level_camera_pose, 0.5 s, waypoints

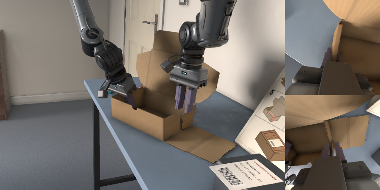R 137 288 731, -3 100 3, 73 4 -68, 22. L -30 356 897, 32 88 34, 74 0 -67, 13. Base. Camera 382, 2 33 94, 100 -5 0
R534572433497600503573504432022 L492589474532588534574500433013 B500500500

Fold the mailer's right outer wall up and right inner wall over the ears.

R552577413477595520570530435000 L490590472532588535574500433007 B500501500
